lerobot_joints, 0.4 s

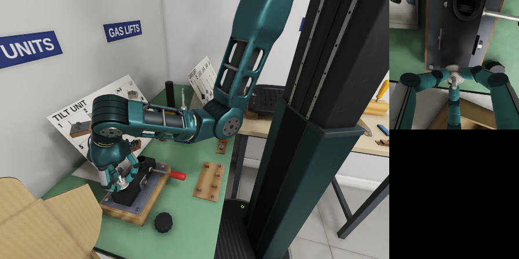R joints -21 11 104 -35 -94 -125, 459 80 130, 0 0 -100, -74 67 0, 23, tips 0 -18 152, 18 10 153, -18 10 153. Torso joints 758. Base. Camera 281 431 529, -8 -82 -57, -99 10 -1
{"j1.pos": -21.2, "j2.pos": 10.8, "j3.pos": 104.0, "j4.pos": -35.0, "j5.pos": -93.7, "j6.pos": -125.4, "grip.pos": 16, "thumb_x.pos": 0.0, "thumb_y.pos": -17.9, "thumb_z.pos": 152.1, "index_x.pos": 18.2, "index_y.pos": 10.5, "index_z.pos": 152.6, "middle_x.pos": -17.9, "middle_y.pos": 10.3, "middle_z.pos": 152.7, "t1.pos": 757.9, "forward.pos": 0.0, "left.pos": 0.0, "turn_left.pos": 0.0}

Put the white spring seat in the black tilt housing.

{"j1.pos": -21.2, "j2.pos": 9.5, "j3.pos": 99.6, "j4.pos": -35.0, "j5.pos": -89.0, "j6.pos": -122.1, "grip.pos": 6, "thumb_x.pos": 0.0, "thumb_y.pos": -2.0, "thumb_z.pos": 144.5, "index_x.pos": -2.8, "index_y.pos": -1.5, "index_z.pos": 140.5, "middle_x.pos": 3.0, "middle_y.pos": -1.6, "middle_z.pos": 140.8, "t1.pos": 757.9, "forward.pos": 0.1, "left.pos": 0.0, "turn_left.pos": 0.0}
